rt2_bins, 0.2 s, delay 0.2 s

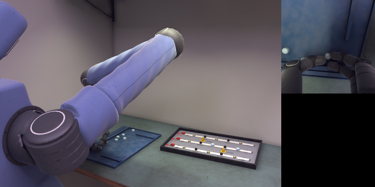R 641 59 18, 0 -1 -100, -100 10 0, 7, tips 0 -18 159, 15 15 160, -15 10 159. Base. Camera -411 -719 635, 86 44 -26, 44 -90 -3

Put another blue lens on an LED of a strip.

0 144 103 140 128 128 132 249 128 128 128 128 128 128 128 128 128 128 128 128
